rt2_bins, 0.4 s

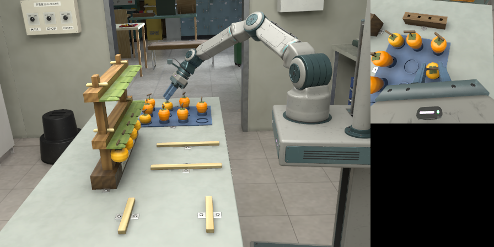R 649 -393 70, 59 26 -76, 39 -92 0, 30. Base. Camera 280 1264 581, 16 -92 -36, -99 -15 -5

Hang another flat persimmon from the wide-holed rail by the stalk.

0 123 164 166 129 128 116 185 128 128 128
